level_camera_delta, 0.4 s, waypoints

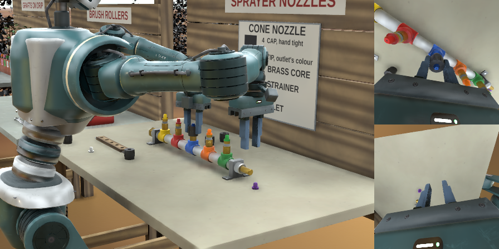R 157 330 1310, 0 100 1, -79 0 -62, 28. L 21 400 1767, 0 100 0, 80 0 -60, 32. Base. Camera 499, 0 21 98, 100 0 0

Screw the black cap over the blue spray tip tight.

R500500500500500500500 L500500500500602499469 B500500500
